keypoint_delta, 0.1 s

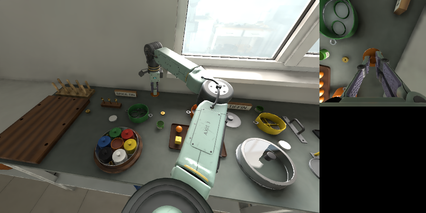R -30 453 597, 0 100 1, -10 -1 99, 14. Base. Camera 552, 0 70 71, 100 0 0

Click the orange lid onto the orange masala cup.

R475490452498500512502500484 B500500500
